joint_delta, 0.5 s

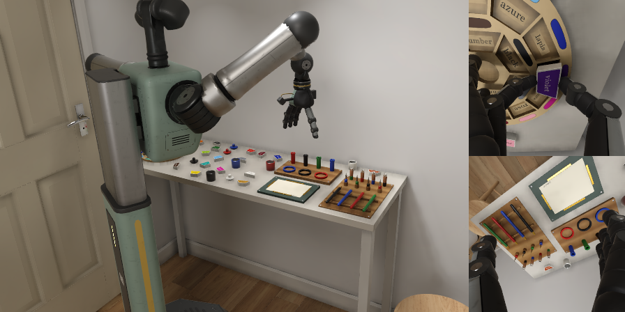R joints 128 23 -120 103 -68 30 77, 519 -114 271, 0 0 -100, 0 100 0, 126, tips 0 -75 145, 23 74 147, 0 74 147, -23 74 147. L joints 71 111 -101 93 -61 2 10, 197 706 37, -2 6 -100, -46 89 6, 25, tips 0 23 144, 23 -83 143, 0 -19 146, -23 -82 143. Torso joints 721. Base. Camera -399 -1347 797, 43 82 -38, 88 -48 -6

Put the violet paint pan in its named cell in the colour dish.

L501494485469516552479485t500495499i500500500m500508497r500500500 B500500500
